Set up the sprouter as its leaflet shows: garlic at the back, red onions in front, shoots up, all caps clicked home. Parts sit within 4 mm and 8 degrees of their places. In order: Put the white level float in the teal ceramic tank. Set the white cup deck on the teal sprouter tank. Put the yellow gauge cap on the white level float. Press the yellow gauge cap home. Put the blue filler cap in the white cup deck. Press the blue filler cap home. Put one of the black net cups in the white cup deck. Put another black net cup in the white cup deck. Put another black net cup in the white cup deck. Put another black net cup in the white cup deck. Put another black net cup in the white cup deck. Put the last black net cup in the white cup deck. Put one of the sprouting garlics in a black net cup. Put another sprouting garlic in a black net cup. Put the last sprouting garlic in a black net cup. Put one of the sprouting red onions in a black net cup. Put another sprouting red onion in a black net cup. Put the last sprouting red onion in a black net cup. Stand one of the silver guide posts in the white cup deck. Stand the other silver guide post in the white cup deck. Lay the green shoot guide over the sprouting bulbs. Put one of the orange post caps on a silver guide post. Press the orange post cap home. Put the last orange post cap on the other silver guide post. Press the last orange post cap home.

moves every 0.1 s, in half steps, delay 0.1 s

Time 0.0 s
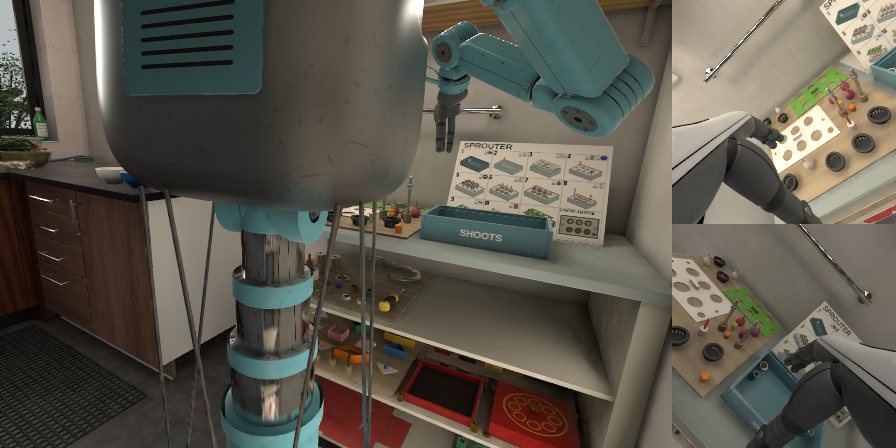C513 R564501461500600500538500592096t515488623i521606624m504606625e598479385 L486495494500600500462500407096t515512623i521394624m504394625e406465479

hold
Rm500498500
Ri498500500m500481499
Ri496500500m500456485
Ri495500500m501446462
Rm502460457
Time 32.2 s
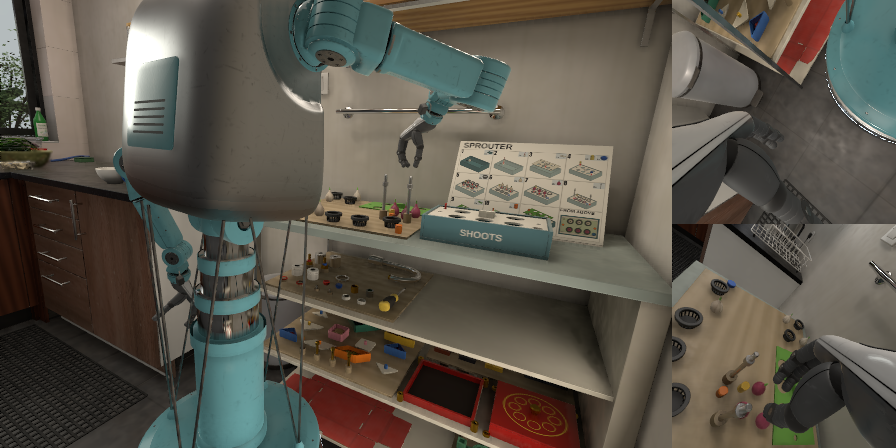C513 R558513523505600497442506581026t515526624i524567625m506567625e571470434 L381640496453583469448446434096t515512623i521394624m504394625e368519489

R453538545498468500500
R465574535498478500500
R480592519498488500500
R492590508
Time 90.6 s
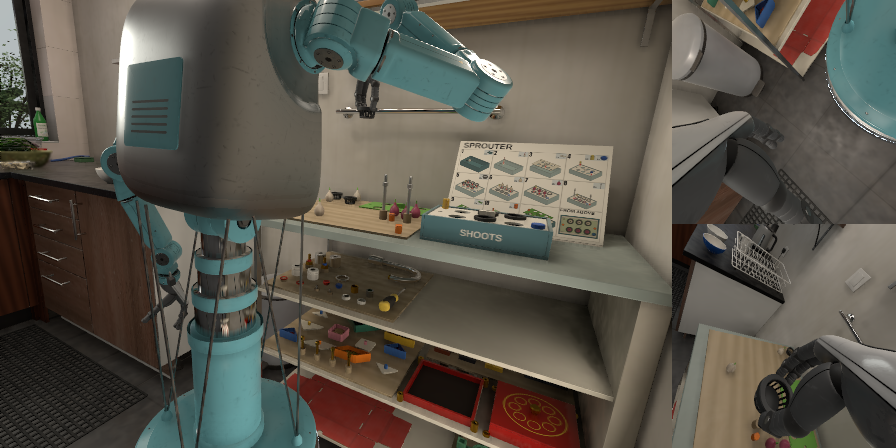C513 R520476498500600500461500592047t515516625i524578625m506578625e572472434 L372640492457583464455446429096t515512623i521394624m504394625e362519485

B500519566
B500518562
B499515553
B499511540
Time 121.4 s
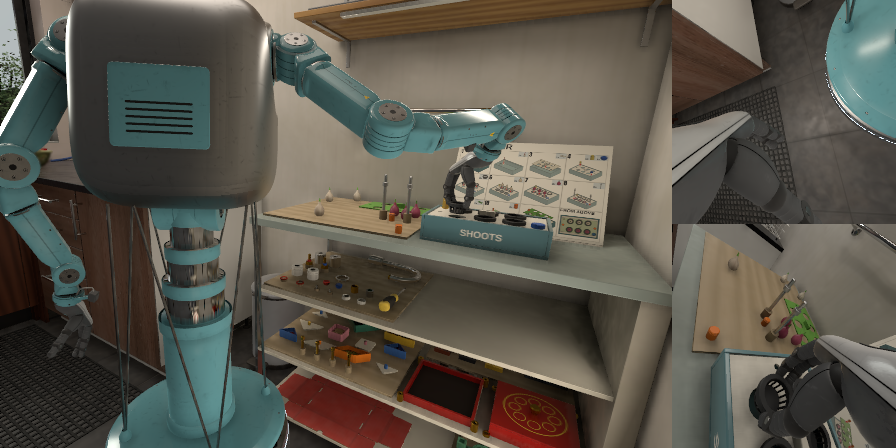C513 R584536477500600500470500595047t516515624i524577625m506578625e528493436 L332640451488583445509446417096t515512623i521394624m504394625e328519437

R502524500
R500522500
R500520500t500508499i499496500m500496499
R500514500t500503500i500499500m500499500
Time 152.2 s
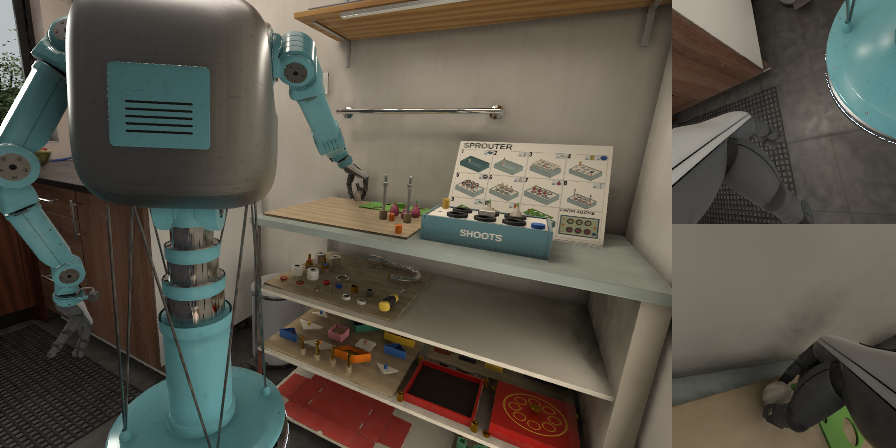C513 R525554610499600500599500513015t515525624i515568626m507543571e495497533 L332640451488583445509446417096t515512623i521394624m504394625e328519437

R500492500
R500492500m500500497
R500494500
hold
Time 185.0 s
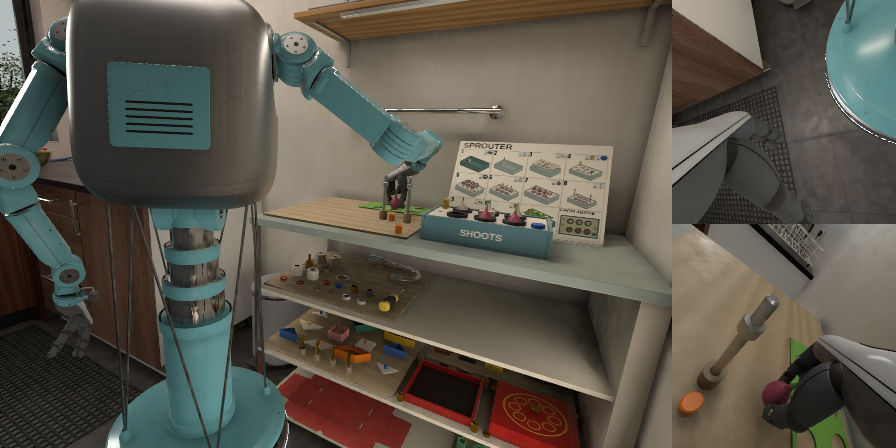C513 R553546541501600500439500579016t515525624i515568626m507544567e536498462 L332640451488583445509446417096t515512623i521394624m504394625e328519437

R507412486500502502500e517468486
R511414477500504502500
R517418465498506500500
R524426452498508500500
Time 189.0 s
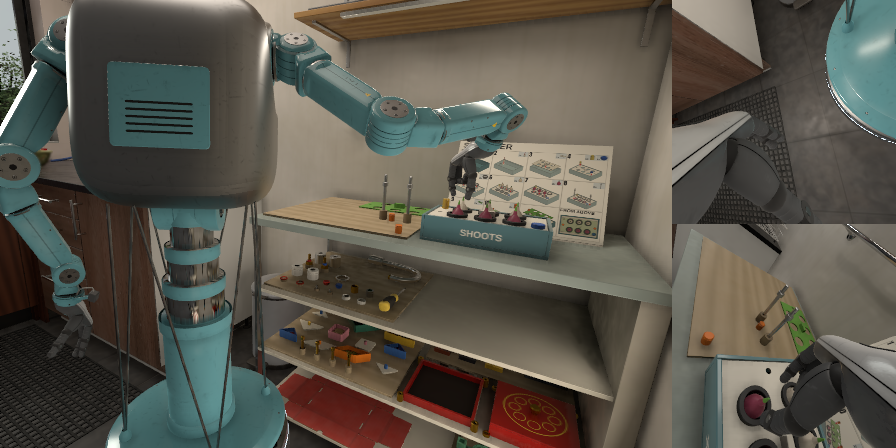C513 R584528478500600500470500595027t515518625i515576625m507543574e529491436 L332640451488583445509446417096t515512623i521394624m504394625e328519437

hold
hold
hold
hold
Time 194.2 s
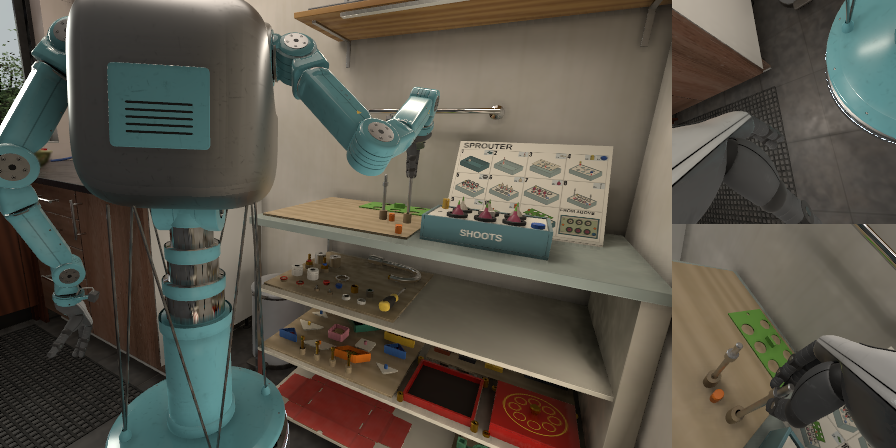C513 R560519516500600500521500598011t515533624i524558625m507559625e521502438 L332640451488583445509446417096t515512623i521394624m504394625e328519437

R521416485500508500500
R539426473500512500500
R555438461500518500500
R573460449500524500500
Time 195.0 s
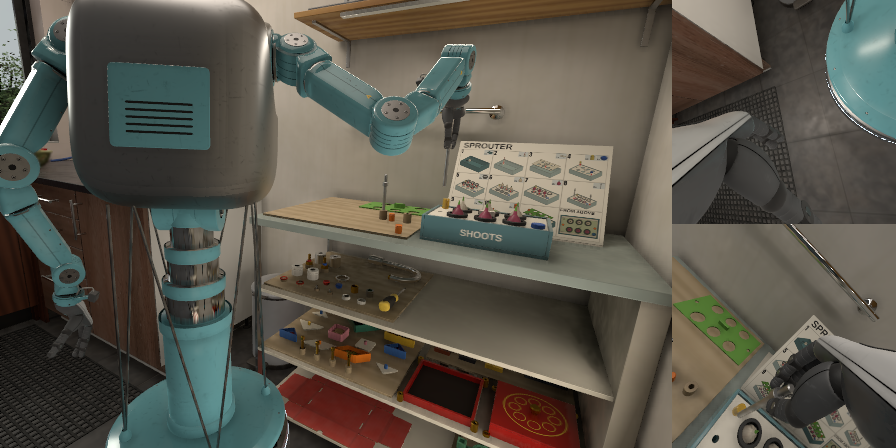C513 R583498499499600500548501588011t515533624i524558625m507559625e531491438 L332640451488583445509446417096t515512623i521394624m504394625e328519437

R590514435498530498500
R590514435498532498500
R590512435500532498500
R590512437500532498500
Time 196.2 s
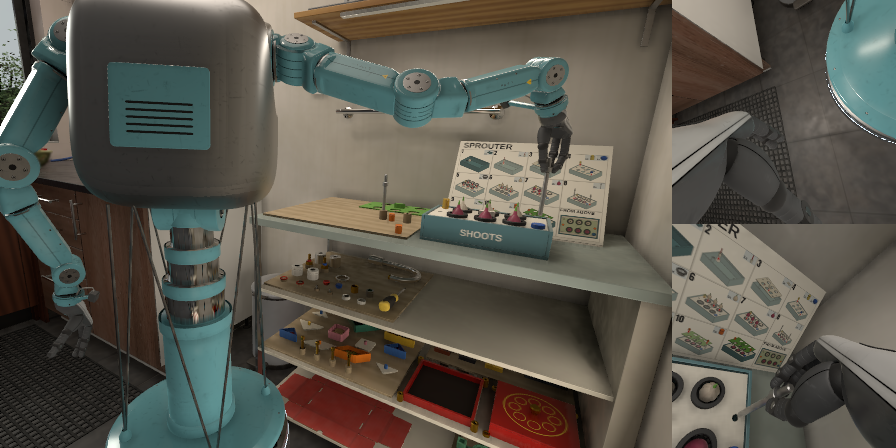C513 R631511464499600499588501547011t516533624i524558625m507559625e543476446 L332640451488583445509446417096t515512623i521394624m504394625e328519437

hold
hold
hold
R500502500
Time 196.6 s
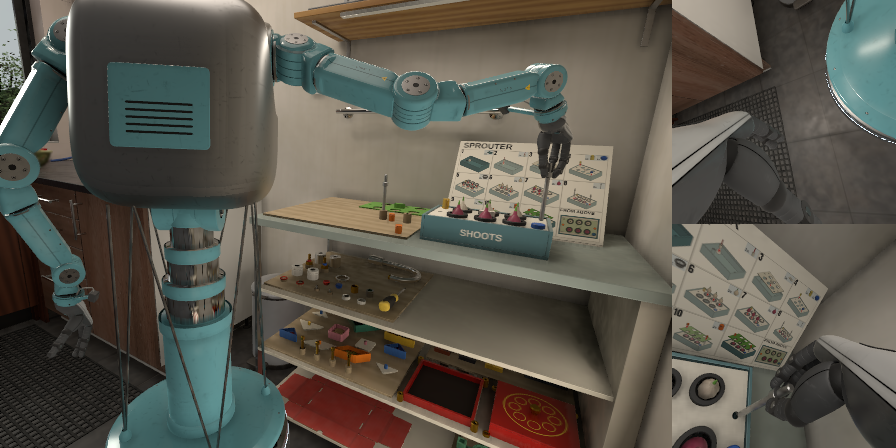C513 R632513464499600499588501547011t516533624i524558625m507559625e542477446 L332640451488583445509446417096t515512623i521394624m504394625e328519437

R498502500502502500500
R498504498504502501500
R496506499
R498508498502500500500
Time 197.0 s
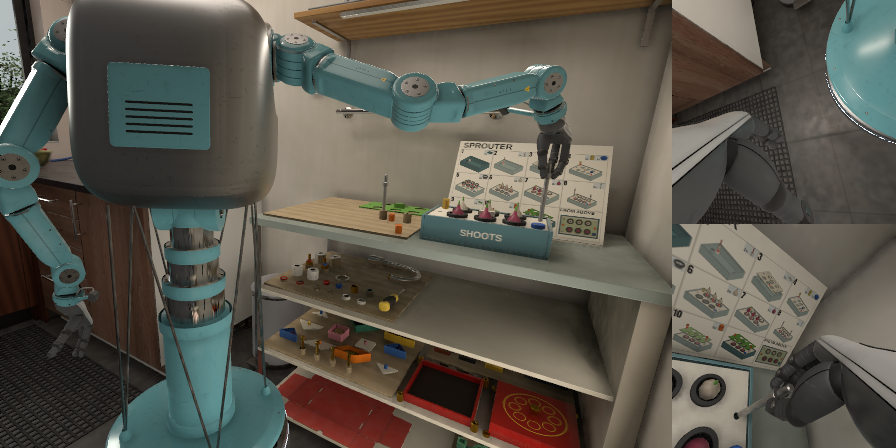C513 R631513464499600501589501546011t516533624i524558625m507559625e542478446 L332640451488583445509446417096t515512623i521394624m504394625e328519437

R498510498
R500510500
R500512500
R500510500
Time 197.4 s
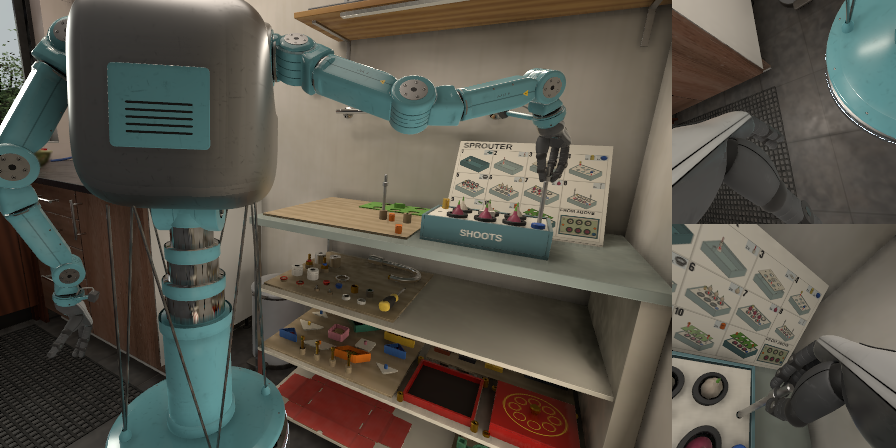C513 R631515464499600501589500546011t516533624i524558625m507559625e541480446 L332640451488583445509446417096t515512623i521394624m504394625e328519437

R500510500
R500510500
R500512500
R500512500
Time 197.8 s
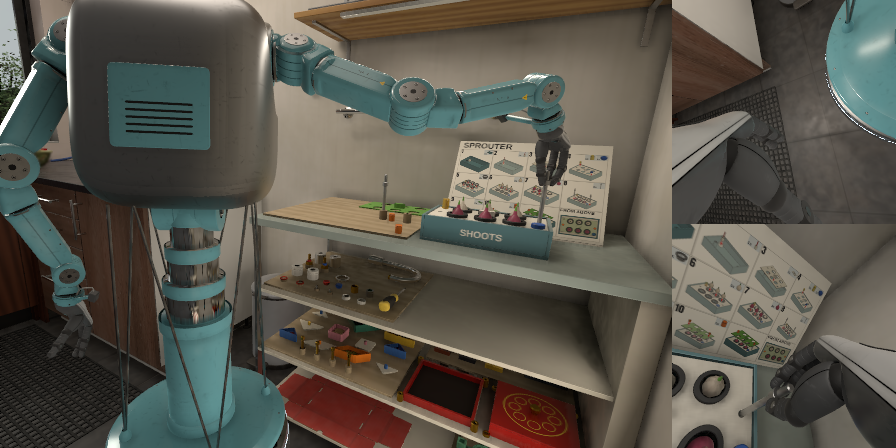C513 R631518464499600501589500546011t516533624i524558625m507559625e541480446 L332640451488583445509446417096t515512623i521394624m504394625e328519437

R500510500
R500510500
R500510500
R500512500
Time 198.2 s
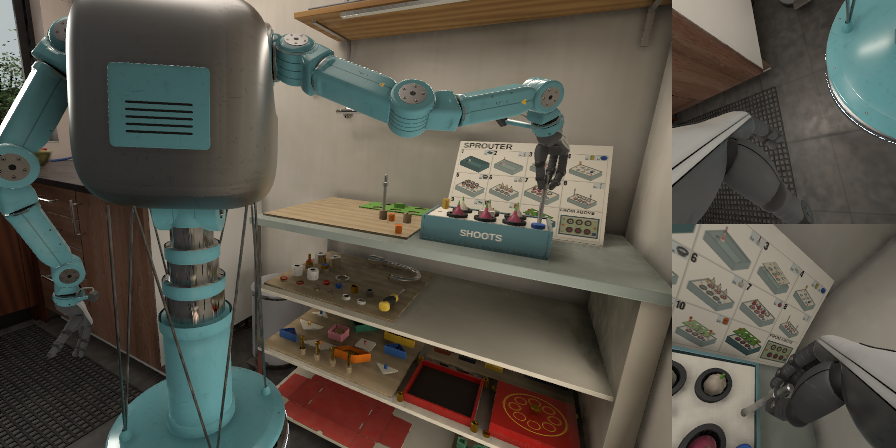C513 R631520464499600501589500546011t516533624i524558625m507559625e541481446 L332640451488583445509446417096t515512623i521394624m504394625e328519437

R500512500
R500508500
R500504500t500509497
hold
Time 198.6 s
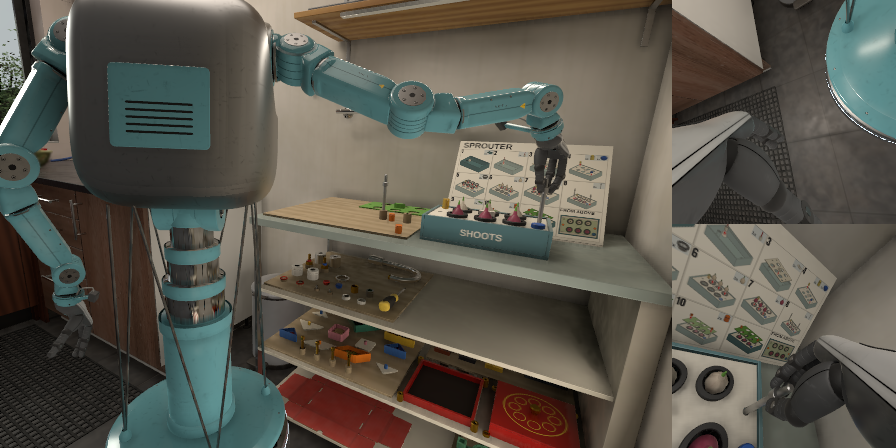C513 R631522464500600501589500546011t516533624i524558625m507559625e540482447 L332640451488583445509446417096t515512623i521394624m504394625e328519437

hold
hold
R500514500
R500528500
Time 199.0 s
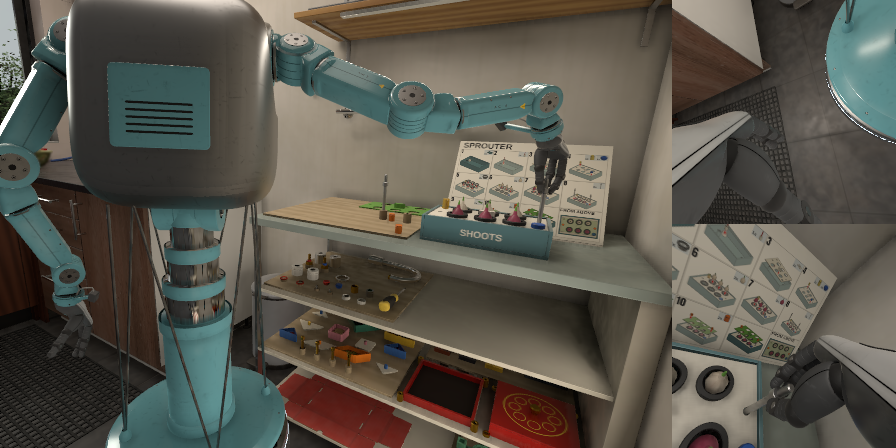C513 R631522464500600501589500546011t515533624i524558625m507559625e540482447 L332640451488583445509446417096t515512623i521394624m504394625e328519437

R500534500
R500530500t500506499i499497499m499497499
R500518500t500502500i500499500m500499500
R500508500t500499500i500501500m500501500
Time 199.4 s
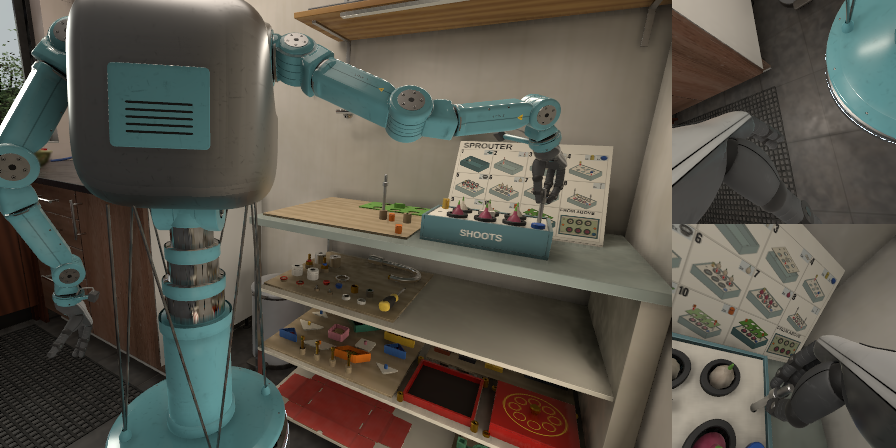C513 R631529464499600501589500546011t515532624i524558626m506559625e540484448 L332640451488583445509446417096t515512623i521394624m504394625e328519437

Ri500501500
Rt500498500i500502500m500502500
Rt500498500i500503500m500503500
Rt500496500i500504500m500504500
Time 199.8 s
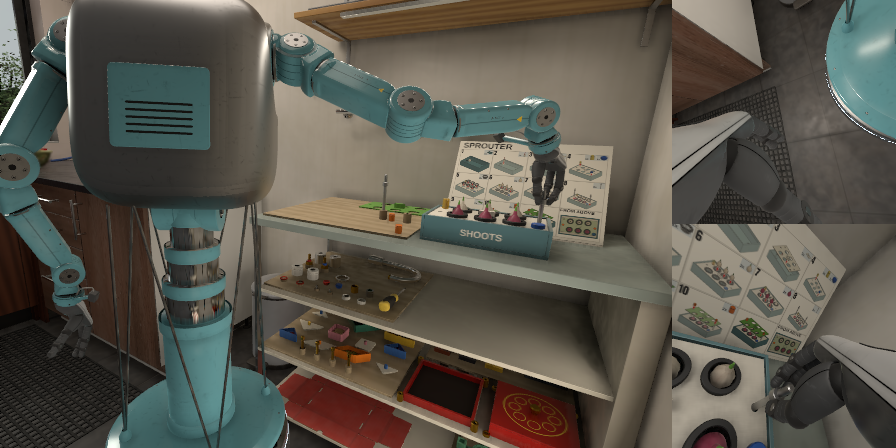C513 R631529464500600501589500546015t515530624i524560626m507561625e540484448 L332640451488583445509446417096t515512623i521394624m504394625e328519437

Rt500497500i500505500m500505500
Rt500499500
R500490500
R500470500
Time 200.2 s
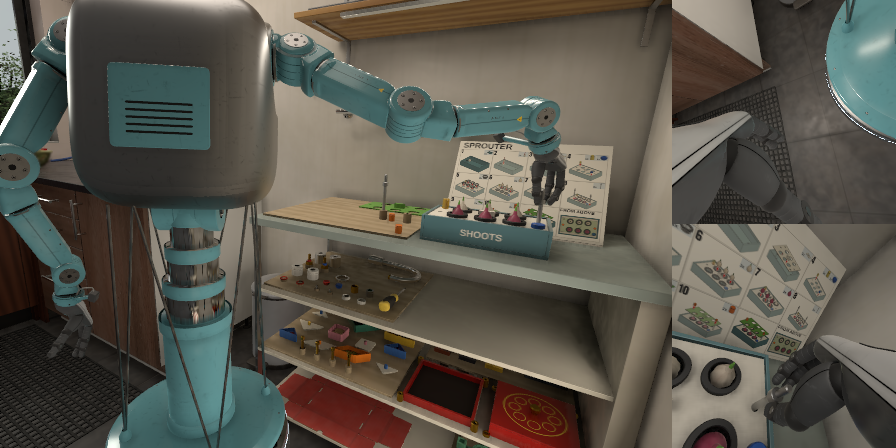C513 R631529464499600501589500546023t515528624i524565626m507566625e540484448 L332640451488583445509446417096t515512623i521394624m504394625e328519437

R498446500
R493428506500498500500
R475432518500490500500t500498500i500502500m500502500
R445458539500478500500
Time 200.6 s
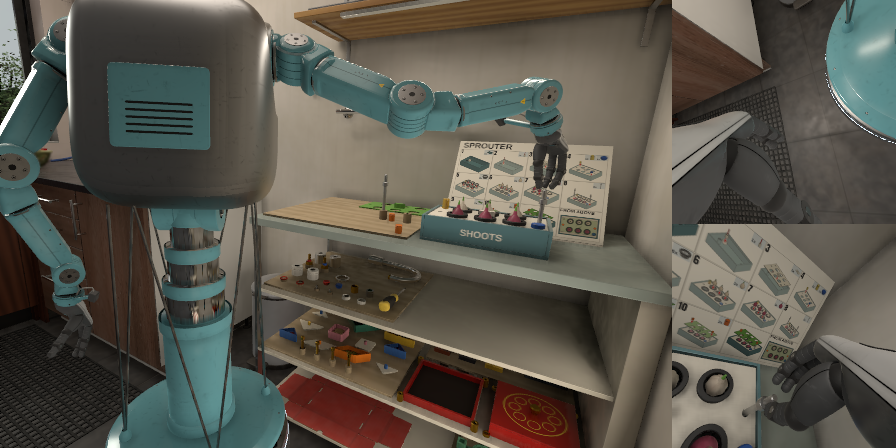C513 R630517465500600501588500547023t515528624i524566626m507566625e540482446 L332640451488583445509446417096t515512623i521394624m504394625e328519437

R420484553500468500500
R409498561502464500500
R408500564502462502500
R406502566500462502500
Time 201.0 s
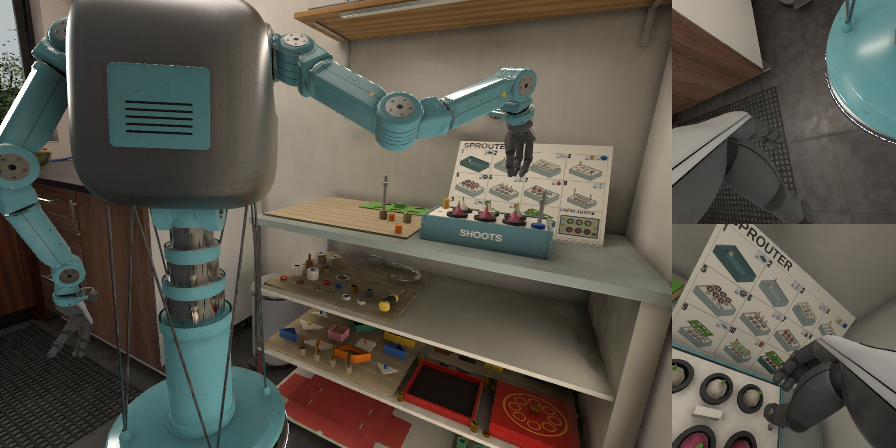C513 R614514476501600501575499566027t515526624i524568626m507568625e534489440 L332640451488583445509446417096t515512623i521394624m504394625e328519437

R406502566500462502500
R406502566500464502500
R408502564500464502500
R408502564500462502500
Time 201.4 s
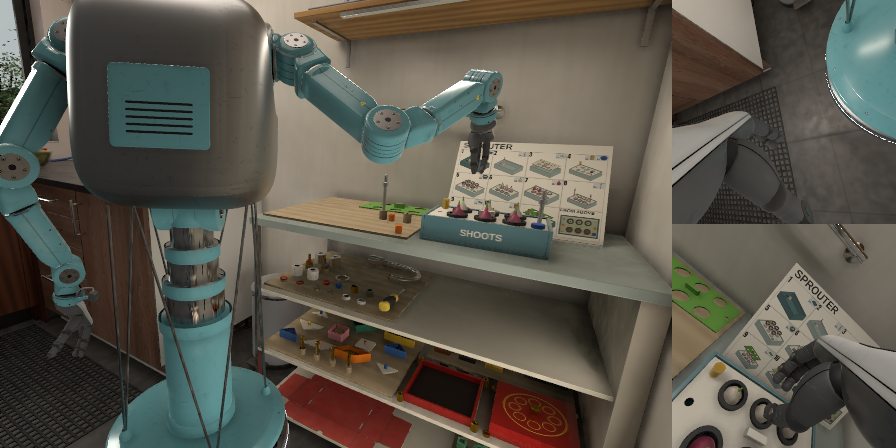C513 R594514489501600500556499583027t515526624i524568626m507568625e527496437 L332640451488583445509446417096t515512623i521394624m504394625e328519437

R406500566500462502500
R406500566502462502500
R406502566502462502500
R408502566500462502500
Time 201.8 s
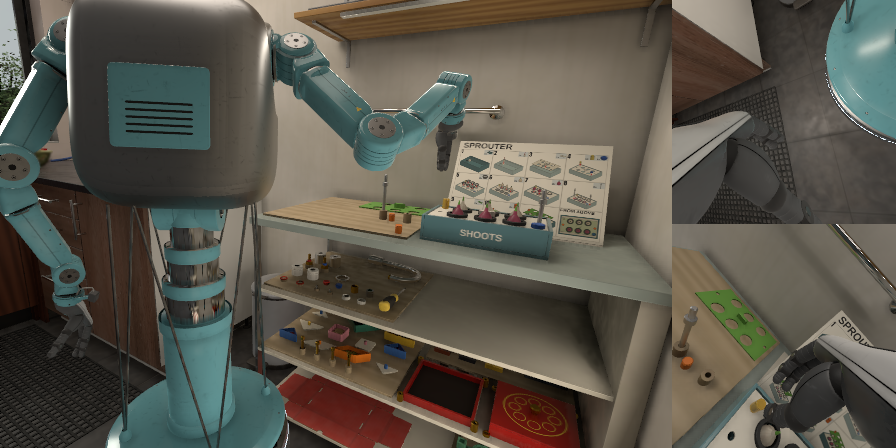C513 R575514502500600500532499595027t515526624i524568626m507568625e523500437 L332640451488583445509446417096t515512623i521394624m504394625e328519437

R408500566500462502500
R406500564500464502500
R410500563500464500500
R417500558500466500500
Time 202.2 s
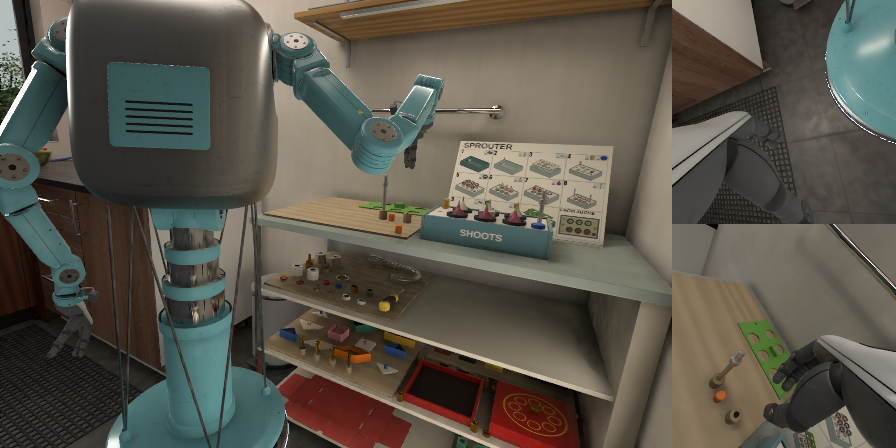C513 R555514516500600500506500600027t515526624i524568626m507568625e523502440 L332640451488583445509446417096t515512623i521394624m504394625e328519437

R431500548500472502500
R449498536502480502500
R468500523502488502500
R486500509
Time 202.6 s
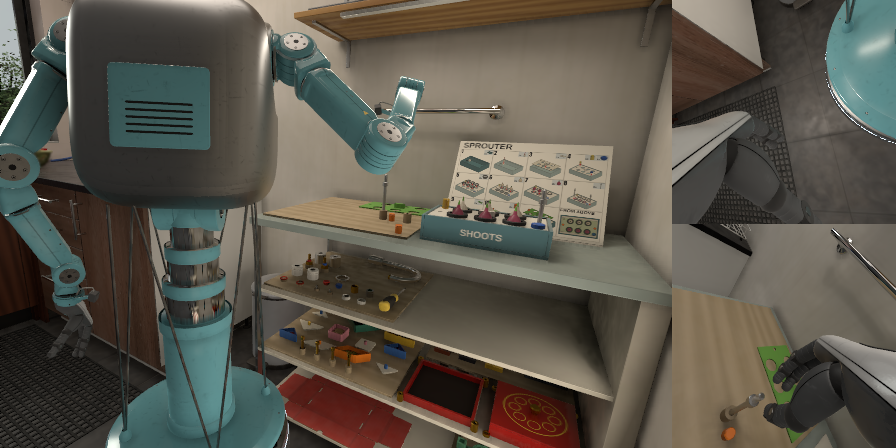C513 R542514525501600500488500599027t515526624i524568626m507568625e526502444 L332640451488583445509446417096t515512623i521394624m504394625e328519437

hold
hold
hold
R502520500
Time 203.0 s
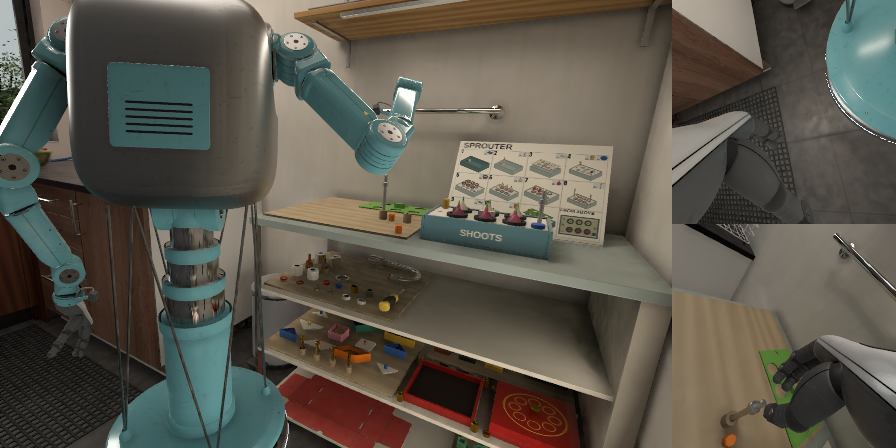C513 R541514525500600501487499599027t515526624i524568626m507568625e526502445 L332640451488583445509446417096t515512623i521394624m504394625e328519437

R502540500498500500500
R502554500
R502558500t500503500i500496500m500497500
R502552500t500505500i500494500m500495500
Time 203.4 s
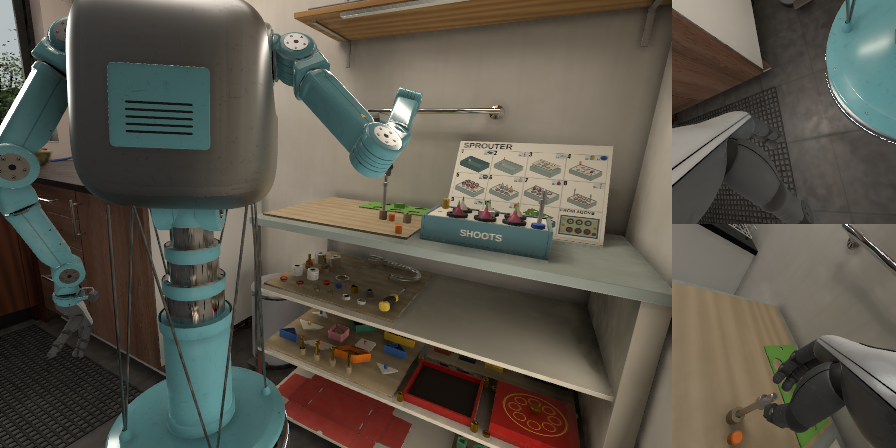C513 R542522525500600500487500599027t515526624i524567626m507568625e523504443 L332640451488583445509446417096t515512623i521394624m504394625e328519437

R500538500i500494500m500495500
R500522500t500504500i500493500m500495500
Rt500503500i500493500m500495500
R500500500t500504500i500493499m500495499
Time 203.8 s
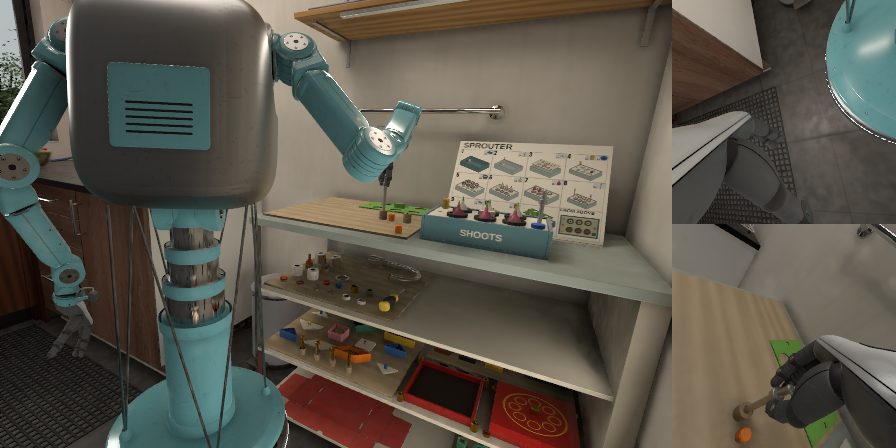C513 R542529525500600500487500599014t515531624i524559626m507562626e520506442 L332640451488583445509446417096t515512623i521394624m504394625e328519437

Rt500499500i500498499m500494500
Rt501504499i499497499m500499499
Rt501509498i499497499m500498499
Rt501510497
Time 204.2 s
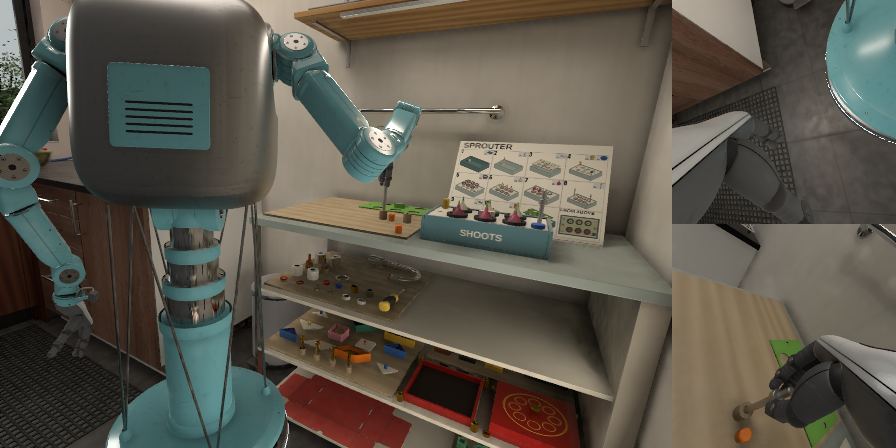C513 R542529525500600500487500599012t515531625i524556626m507559626e520506442 L332640451488583445509446417096t515512623i521394624m504394625e328519437

R500488500i499495499m499496499
R500468500t501508498m499496498
R503448497
R507432494i499495498m500496498
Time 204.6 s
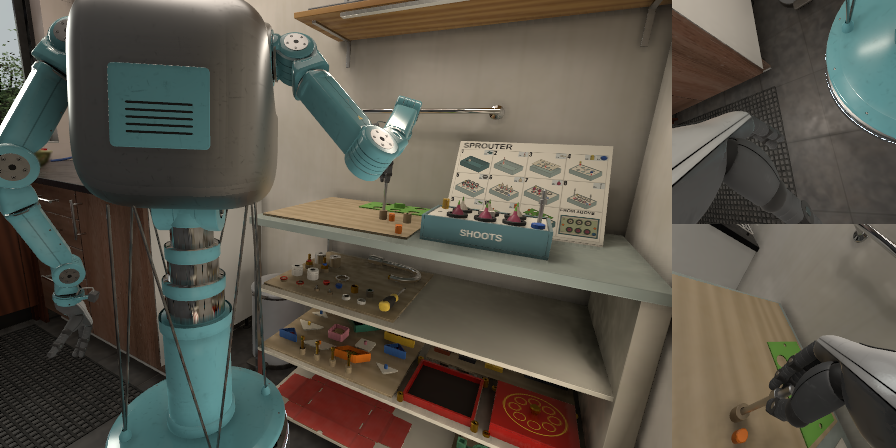C513 R542525525500600500487500599010t515532624i524556626m506559625e521505442 L332640451488583445509446417096t515512623i521394624m504394625e328519437

R524428480t501509497
R548440457
R567454440t501510497m500496498
R573460434498498498500t501511497i498494498m500495498
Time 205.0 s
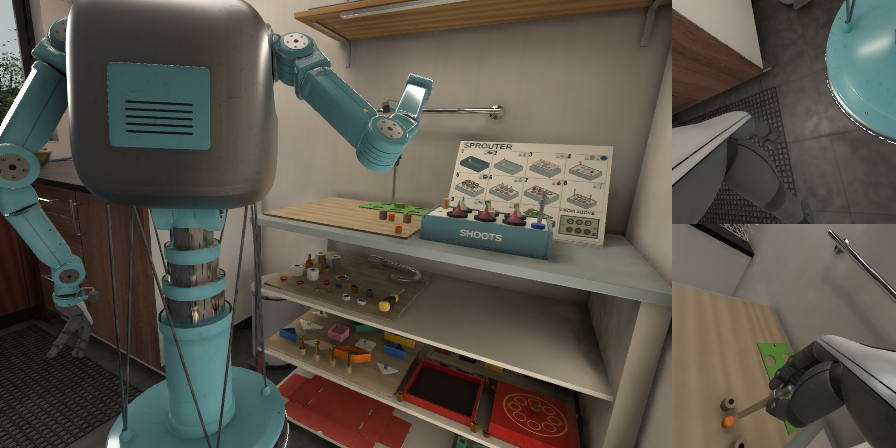C513 R549511519500600500487500599010t515532624i524556626m506559625e526500442 L332640451488583445509446417096t515512623i521394624m504394625e328519437

R573460434
R573462434e518460482
R575468434e517454476
R577478432e516458480
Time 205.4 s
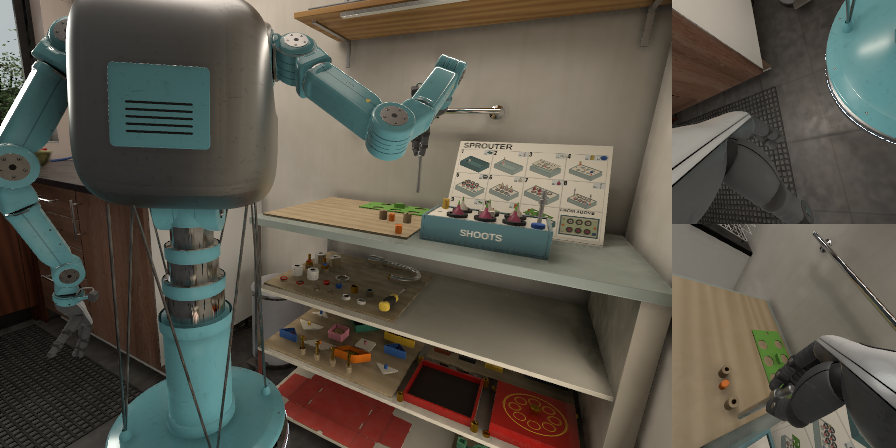C513 R564503505500600499486501599010t515533624i524556626m506559625e530494439 L332640451488583445509446417096t515512623i521394624m504394625e328519437

R567504440
R546540459
R525558476
R512552489
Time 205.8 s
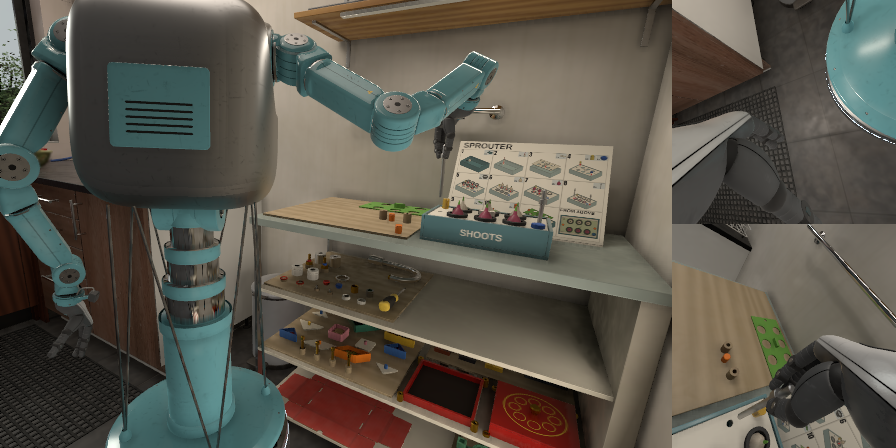C513 R576507494500600499486501599010t515533624i524556626m506559625e531489436 L332640451488583445509446417096t515512623i521394624m504394625e328519437

R503532497
R500514500
R500504500500500498500
hold
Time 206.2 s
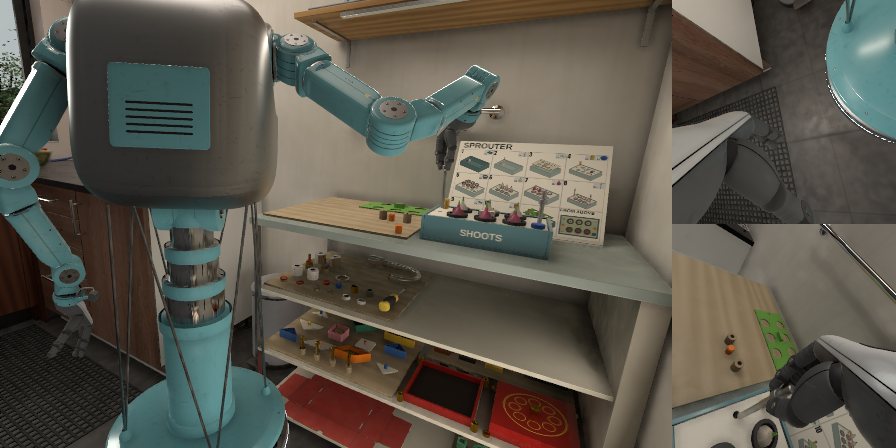C513 R577513493501600499486501599010t515533624i524556626m506559625e529491436 L332640451488583445509446417096t515512623i521394624m504394625e328519437

hold
hold
R498500500500502502500
hold
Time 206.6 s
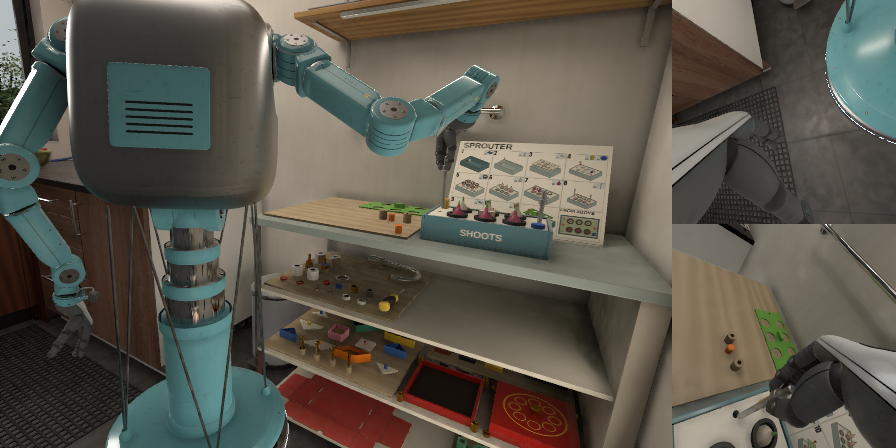C513 R577513493501600499486501599010t515533624i524556626m506559625e529492436 L332640451488583445509446417096t515512623i521394624m504394625e328519437

R500502500503500503500
R500504500503500503500
R500504498
R500506498500500502500
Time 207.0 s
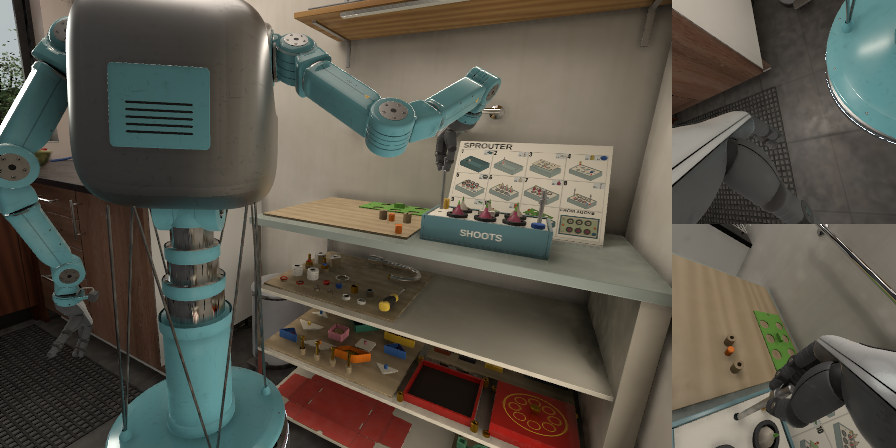C513 R577513493499600500487500599010t515533624i524556626m506559625e529492436 L332640451488583445509446417096t515512623i521394624m504394625e328519437

R500508500
R500510500
R500512500
R500512500
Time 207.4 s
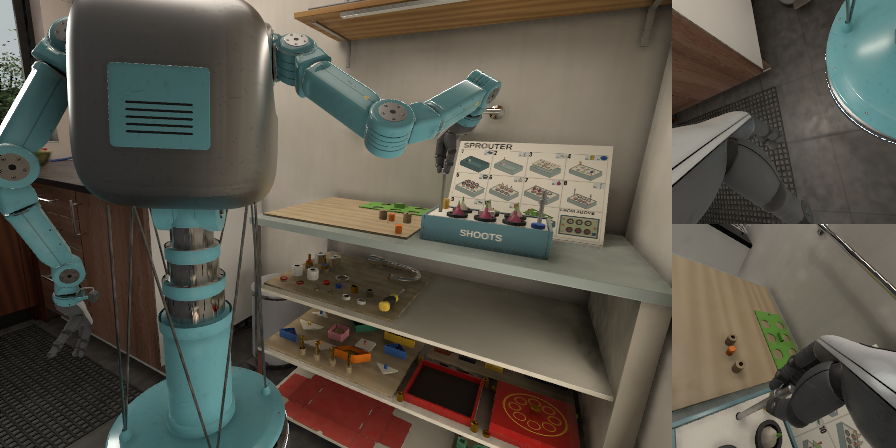C513 R577515493498600501487499599010t515533624i524556626m506559625e528493436 L332640451488583445509446417096t515512623i521394624m504394625e328519437

R500512500
R500510500
R500510500
R500510500
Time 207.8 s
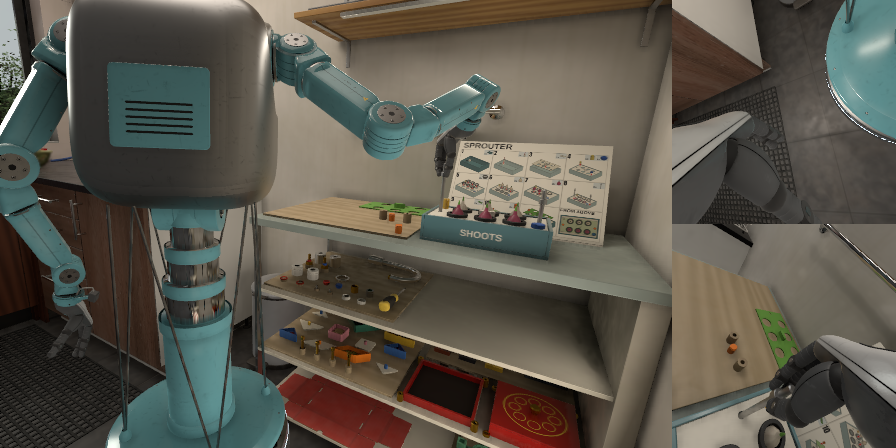C513 R577517493498600501487499599010t515533624i524556626m506559625e528493436 L332640451488583445509446417096t515512623i521394624m504394625e328519437

R500512500
R500512500
R500510500t500511497i499494498
R500510500
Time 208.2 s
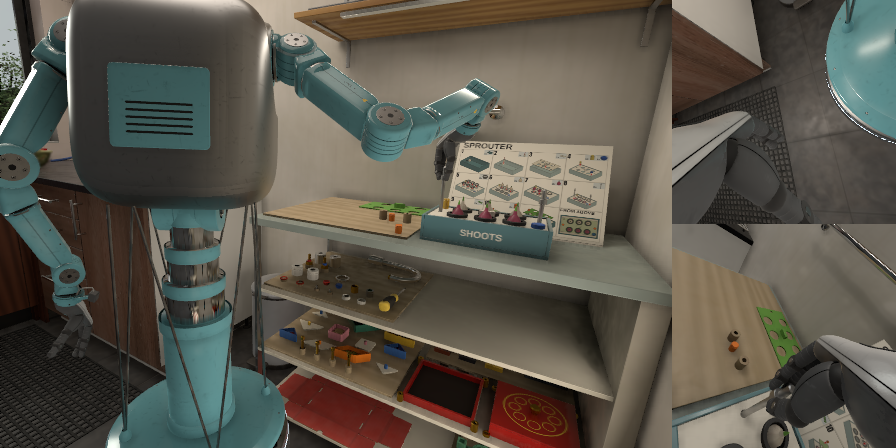C513 R577520493498600500487499599010t515533624i524556626m506559625e527494436 L332640451488583445509446417096t515512623i521394624m504394625e328519437

R500510500
R500510500
hold
R500502500
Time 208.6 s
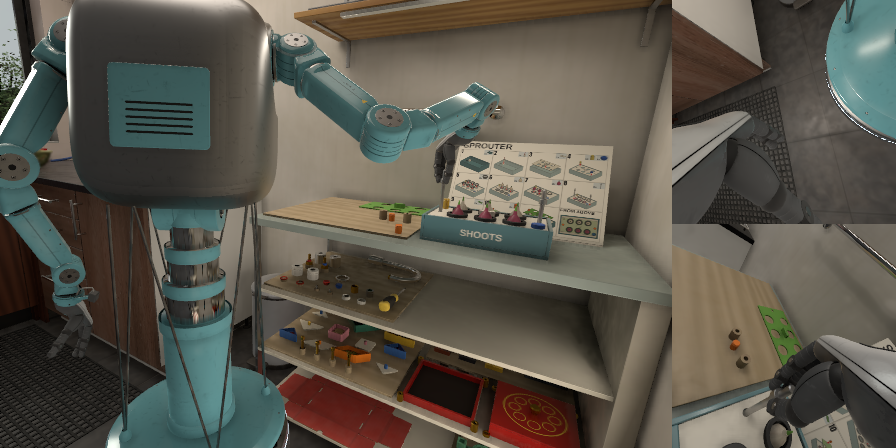C513 R577522493498600501487499599010t514533624i524556626m507559625e527495436 L332640451488583445509446417096t515512623i521394624m504394625e328519437

hold
hold
R500514500
R500528500
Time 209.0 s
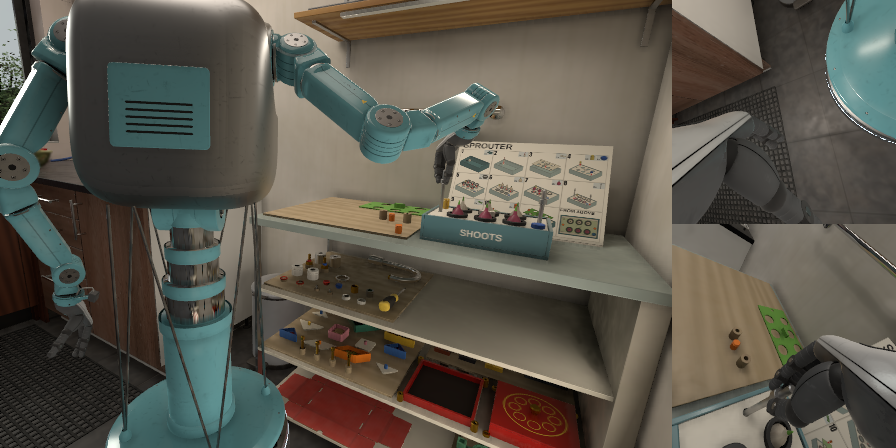C513 R577522493498600501487499599010t514533624i524556626m507559625e526495436 L332640451488583445509446417096t515512623i521394624m504394625e328519437

R500534500
R500530500t501508498i499496499m500496498
R500520500t500503499i500499499m500499499
Rt500499500i500501500m500501500
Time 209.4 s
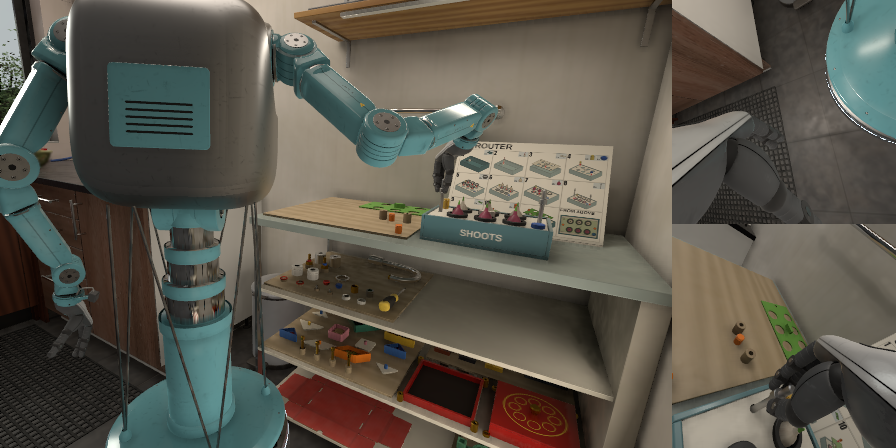C513 R577529493498600500487499599010t514532624i524556626m507559625e525497437 L332640451488583445509446417096t515512623i521394624m504394625e328519437

Rt500499500i500501500m500501500
R500500500t500498500i500502500m500502500
Rt500498500i500503500m500502500
Rt500495500i500507500m500505500
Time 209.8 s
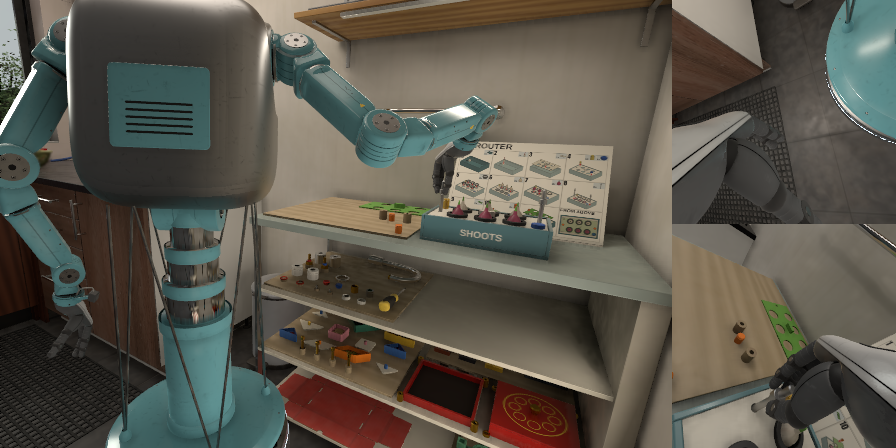C513 R577529493498600501487499599014t514530624i525558626m507561625e525498437 L332640451488583445509446417096t515512623i521394624m504394625e328519437

Rt501496500i499508500
Rt501499500
R500490500
R500470500
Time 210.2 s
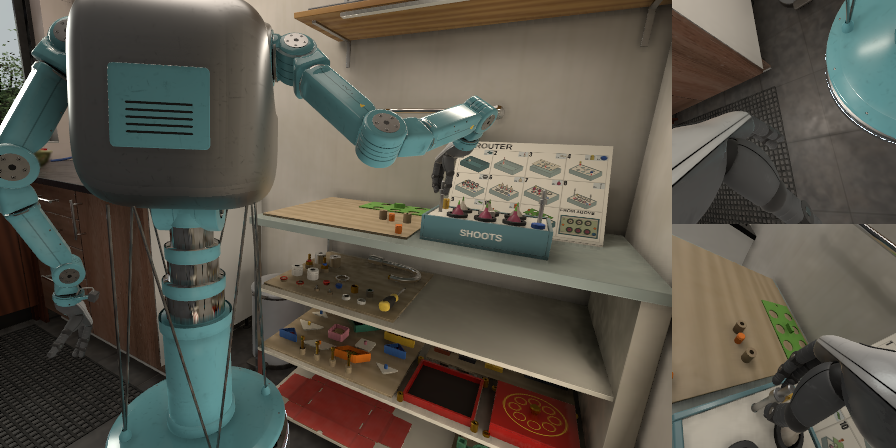C513 R577529493498600500487499599024t515527624i524566626m507566625e525498437 L332640451488583445509446417096t515512623i521394624m504394625e328519437

R498448502500502500500
R498432509
R496442528500506500500t500499500m500501500
R490478564500514500500
